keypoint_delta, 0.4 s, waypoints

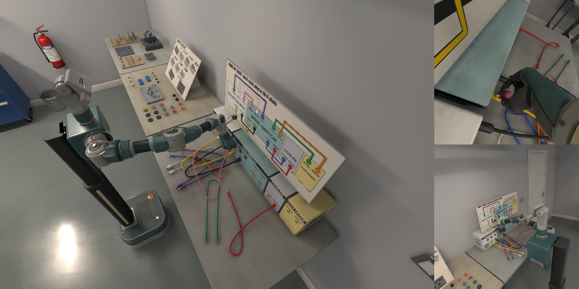R 97 1004 850, 17 94 28, 42 19 -89, 4, tips 11 33 124, 24 59 126, 6 46 62, -10 44 56, -23 42 51. Base. Camera 1979, 0 76 65, 100 -1 0

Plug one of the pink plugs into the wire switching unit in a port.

R496495455502501496498499504t510521493i496480492m500500499r500500500l500500500 B500500500
